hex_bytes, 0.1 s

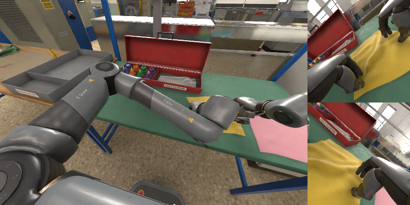R 386 397 315, 0 99 15, 10 -15 98, 39, tips 17 19 124, 26 75 125, 6 75 125, -13 40 67. L 201 401 279, 1 100 2, -9 2 -100, 12, tips 17 -33 123, 25 -61 124, 6 -61 125, -13 -40 67. Base. Head 14 46. Camera 418, 0 72 70, 100 0 0

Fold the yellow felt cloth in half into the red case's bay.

8008008008008008008B68008008008008008008008008008008008007FC829804800800800DFA800800800800800800800800800800800800800800800800800
